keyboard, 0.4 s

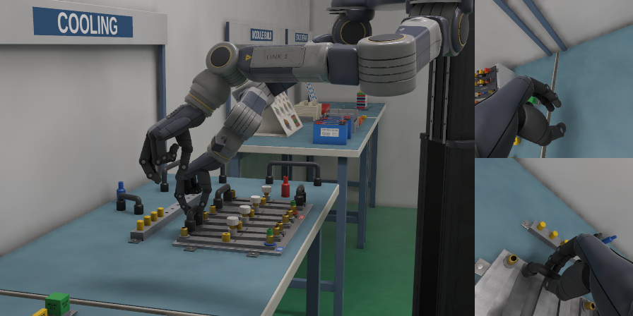R -101 375 1432, -1 100 0, -96 -1 28, 12, tips 15 32 124, 24 58 126, 7 59 126, -10 40 66, -21 39 59. L -131 243 1178, 0 100 0, 97 0 24, 26, tips 15 -26 124, 24 -67 126, 7 -68 126, -9 -40 65, -22 -38 59. Base. Camera 440, 0 18 98, 100 0 0

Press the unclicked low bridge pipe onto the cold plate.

R> a1 r3 x12 thumb 0 5 -1 index 0 -2 0 middle 0 -2 -1 ring 0 0 -2 little 1 1 -3
